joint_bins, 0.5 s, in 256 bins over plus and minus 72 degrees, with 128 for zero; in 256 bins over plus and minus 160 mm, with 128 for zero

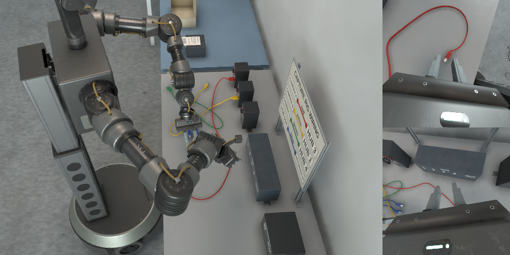R joints 93 76 -108 125 -43 -31 -61, 511 -409 977, 62 9 -78, 14 -99 0, 28. L joints 85 -11 -120 87 -23 -5 -91, 397 -217 869, -7 -60 -79, -99 12 0, 28. Torso joints 777. Base. Camera 68 -1086 2139, 22 59 -78, 94 -35 0

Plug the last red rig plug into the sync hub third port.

128 128 128 128 128 128 128 64 123 126 132 122 122 131 119 64 128 128 128 128
